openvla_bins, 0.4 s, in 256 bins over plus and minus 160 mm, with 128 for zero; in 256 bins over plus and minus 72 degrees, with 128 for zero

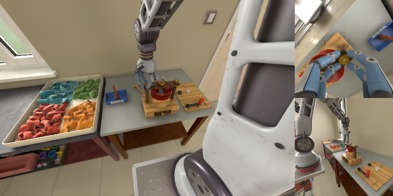R -3 -78 554, 0 68 73, -86 -37 35, 16, tips 19 -16 146, 18 16 147, -18 16 147, -18 -16 147. Camera 583, 0 -68 -73

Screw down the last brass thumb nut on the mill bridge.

128 129 129 128 72 68 33 128 128 128 128 128 128 128 128 128 128 128 128
